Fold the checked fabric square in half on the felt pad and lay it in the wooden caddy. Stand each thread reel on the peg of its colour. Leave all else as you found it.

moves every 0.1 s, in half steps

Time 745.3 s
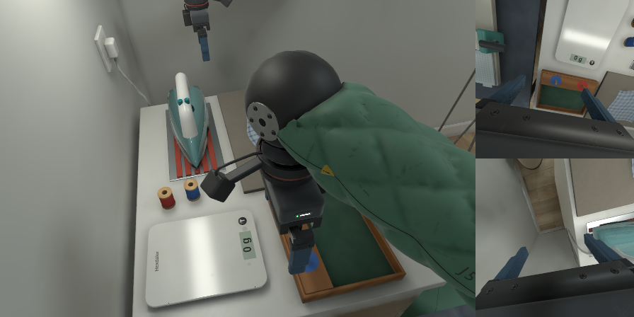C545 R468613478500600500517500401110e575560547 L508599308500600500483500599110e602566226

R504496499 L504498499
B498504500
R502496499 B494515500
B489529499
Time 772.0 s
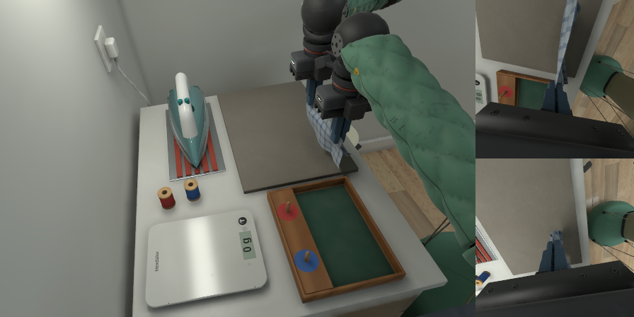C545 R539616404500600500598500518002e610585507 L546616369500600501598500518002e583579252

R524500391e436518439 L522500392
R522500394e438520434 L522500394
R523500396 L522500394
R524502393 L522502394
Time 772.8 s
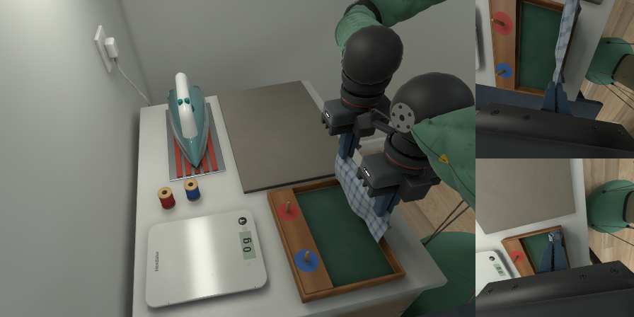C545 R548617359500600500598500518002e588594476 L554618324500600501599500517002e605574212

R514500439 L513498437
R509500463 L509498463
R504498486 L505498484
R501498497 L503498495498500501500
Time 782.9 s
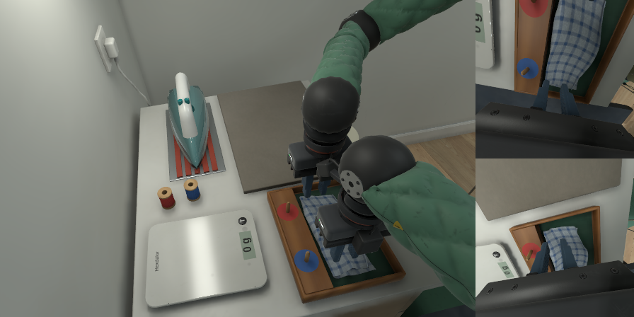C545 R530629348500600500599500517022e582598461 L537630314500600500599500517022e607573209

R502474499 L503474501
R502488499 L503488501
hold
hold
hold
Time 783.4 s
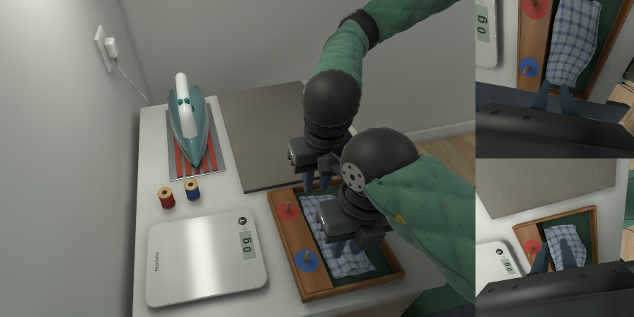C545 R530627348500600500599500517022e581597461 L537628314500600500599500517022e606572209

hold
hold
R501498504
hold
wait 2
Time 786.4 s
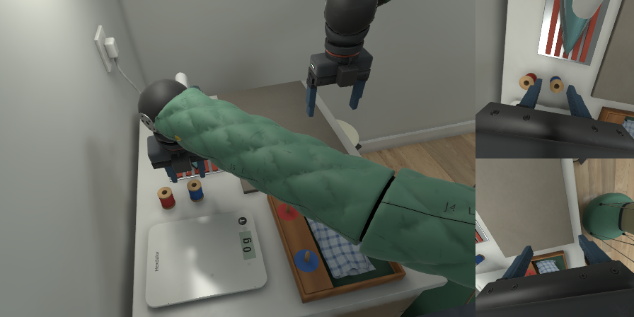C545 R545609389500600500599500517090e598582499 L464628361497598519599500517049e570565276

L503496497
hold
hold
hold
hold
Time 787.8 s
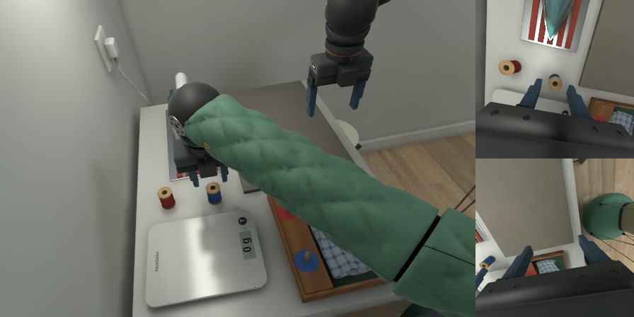C545 R545609389500600500599500517090e598582500 L477627357496598519599500517049e574569263

hold
hold
hold
hold
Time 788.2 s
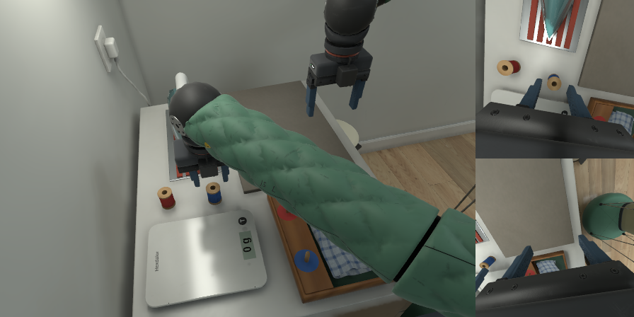C545 R545609389500600500599500517090e598582500 L477628358497598519599500517049e574569263

L503496497
L503496497
L503496497
hold
hold
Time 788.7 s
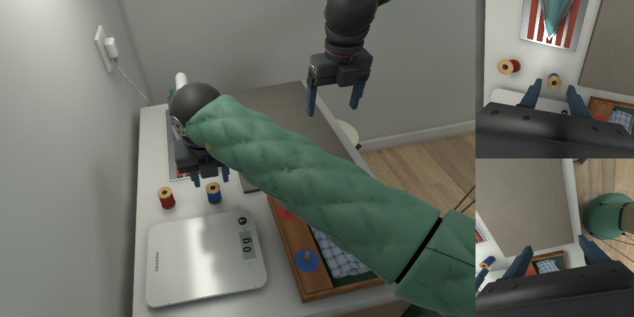C545 R545609389500600500599500517090e598582500 L477627357497598519599500517049e575569263

L502508499
L502520499500500500497
L502536499
L502544499
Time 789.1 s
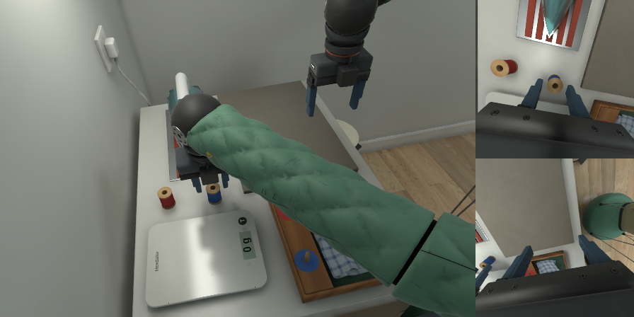C545 R545609389500600500599500517090e598582500 L477634357497598519599500517046e575571264

L503538501
L502526499
L502510499
hold
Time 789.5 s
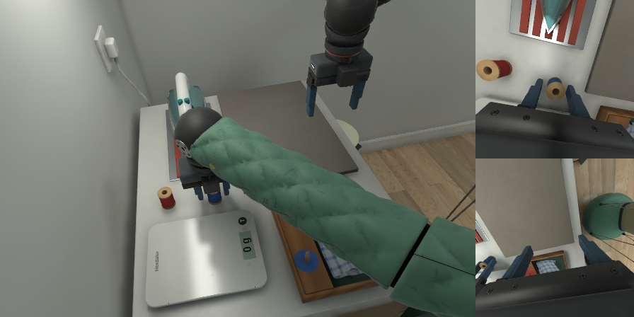C545 R545609389500600500599500517090e598582500 L477639357497598519599500517046e576574266

hold
L504496499501500502478
hold
L501498497
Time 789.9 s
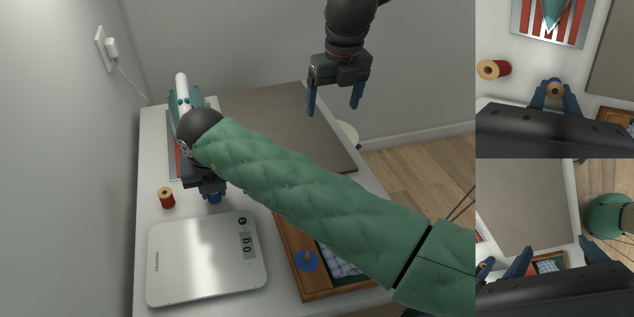C545 R545609389500600500599500517090e598582500 L477639357496598519599501517029e576574265

hold
hold
L504496499500500500493
L504496499500500500504
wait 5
L502496499
hold
L501496502
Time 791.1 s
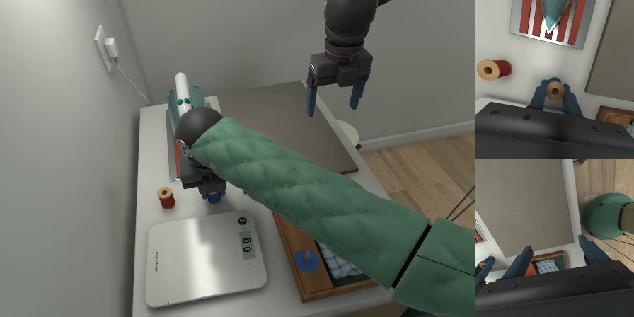C545 R545609389500600500599500517090e598582500 L477639357496598519599500517029e576574265

hold
hold
L503498497
L503496497
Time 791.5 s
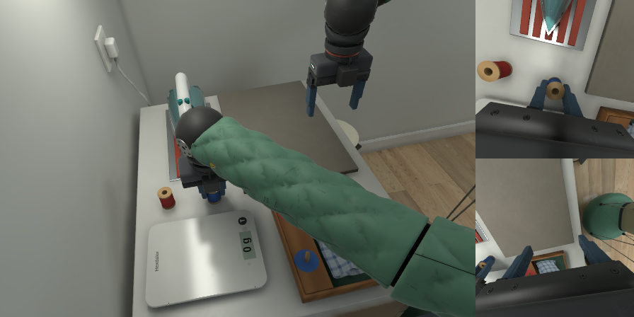C545 R545609389500600500599500517090e598582500 L477639358496598519599500517029e576574266

L503486497
L502472499e489484510
L502448499
L507426496
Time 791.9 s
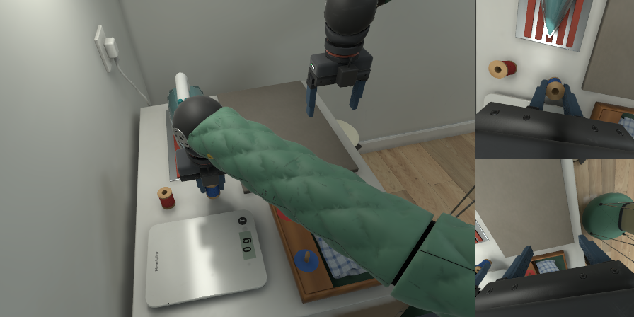C545 R545609389500600500599500517090e598582500 L477632358496598519599501517029e575571264

L523418480
L540426462
L557454443
L570480431
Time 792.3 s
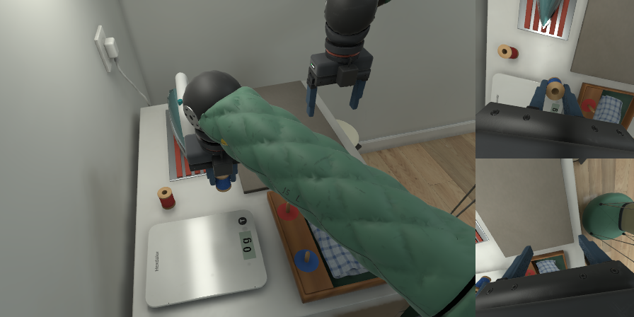C545 R545609389500600500599500517090e598582499 L484619351496598519599501517029e577569251

L577498427e541514419
L576502429
L576506429
L577506427
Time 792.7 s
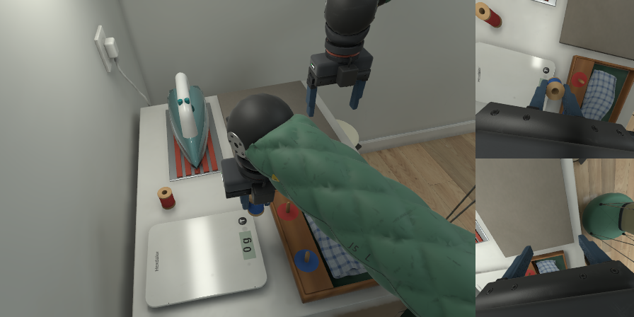C545 R545609389500600500599500517090e598582500 L500620336496598519599501517029e588572232

L577504427
L576504429
L571502433
L561502442
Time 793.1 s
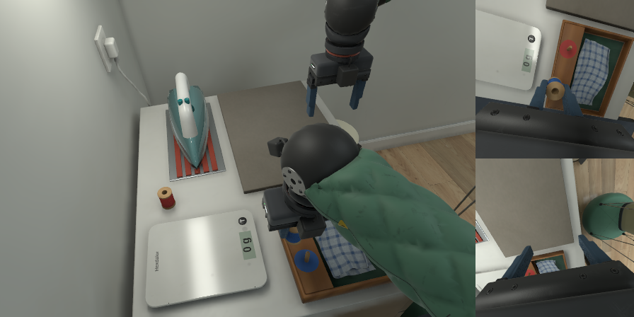C545 R545609389500600500599500517090e598582500 L517621319496598519599501517029e601573215

L542502461
L528502476
L513500489
L504498494
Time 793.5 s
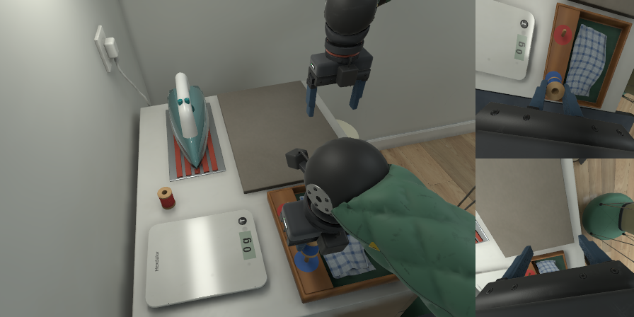C545 R545609389500600500599500517090e598582500 L522621315496598519599500517029e607573209

hold
hold
L502506499
L502514499
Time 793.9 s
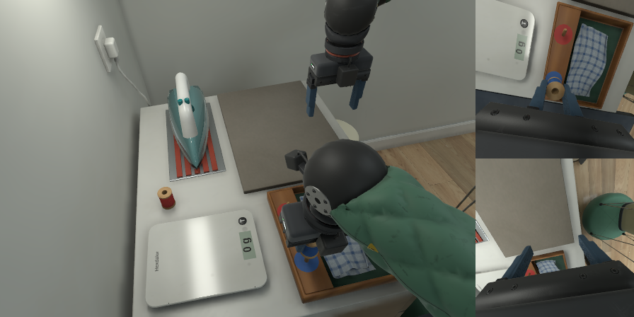C545 R545609389500600500599500517090e598582500 L521623315496598519599500517029e607573209

L502522499
L502524499e498506507
L502526499
L501526497
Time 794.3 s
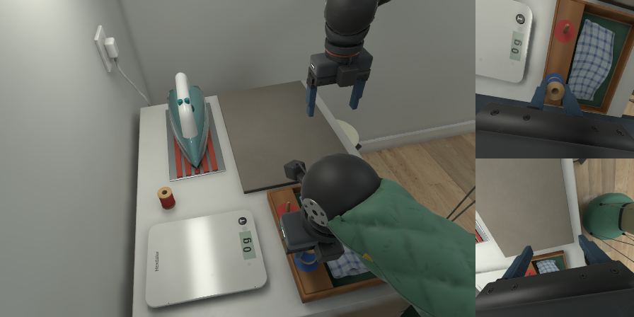C545 R545609389500600500599500517090e598582500 L521628315497598519599500517029e607575210

L503524497
L504518499
L502508499
hold
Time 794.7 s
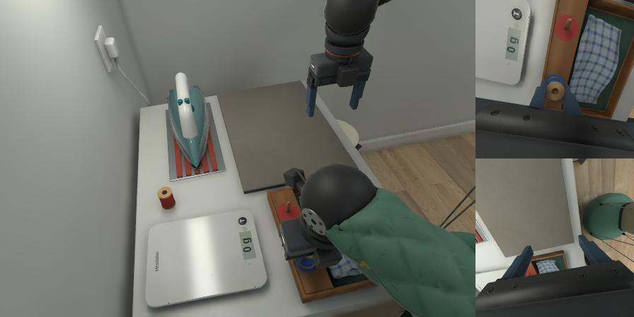C545 R545609389500600500599500517090e598582500 L521632315496598519599500517029e608577210

hold
hold
L503498497500500500517
hold
hold
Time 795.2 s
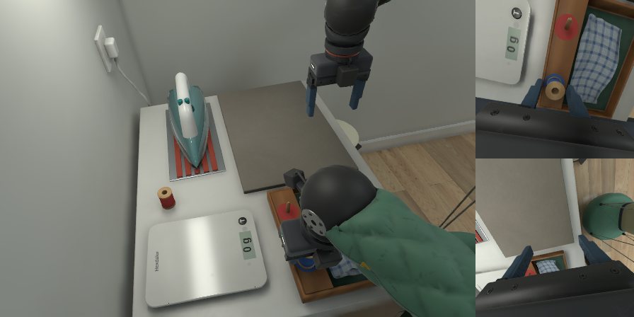C545 R545609389500600500599500517090e598582500 L521632315497598519599500517046e608577210

hold
L502490499
L502478499
L498458501
L495434504
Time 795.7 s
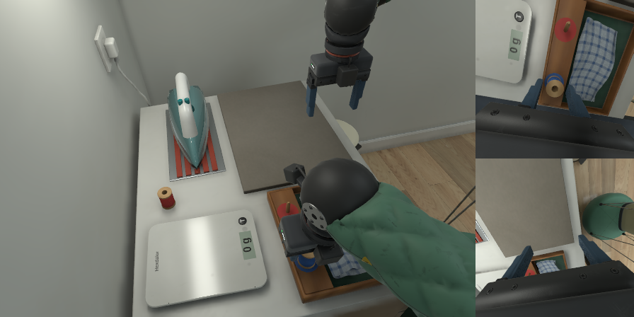C545 R545609389500600500599500517090e598582500 L521628315496598519599500517046e607575210

L474434517
L440454534500496500500
L419482547500494500500
L410492552500494500500
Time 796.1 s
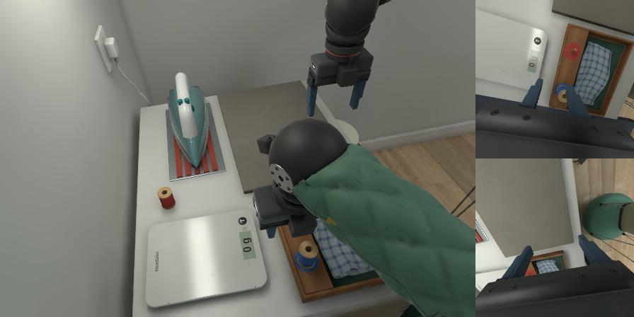C545 R545609389500600500599500517090e598582500 L509618322496598519598500519046e597572218

L410496552500494500500
L410496552501494502500
L410496552501494502503e438482594
L410496552501494502500
